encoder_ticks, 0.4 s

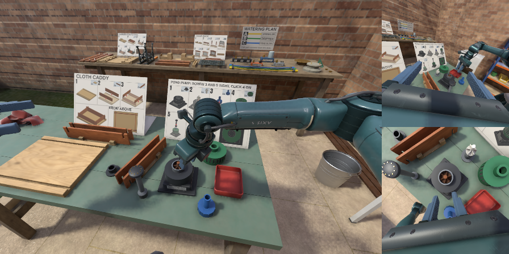R joints 90 36 -94 112 -104 73 43, 458 -71 955, 26 18 -95, 58 -81 1, 32. L joints 35 53 -3 82 -49 82 -60, 504 316 1142, 28 -96 -7, -96 -29 2, 110. Torso joints 396. Base. Camera 115 -17 1340, 80 -15 -59, -19 -98 0
3073,2455,983,3321,866,2881,2537,32,2450,2646,2012,2977,1492,2981,1362,110,396,0,0,2048

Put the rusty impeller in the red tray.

3057,2391,971,3255,770,2867,2693,32,2449,2646,2013,2978,1493,2980,1361,110,397,0,0,2048
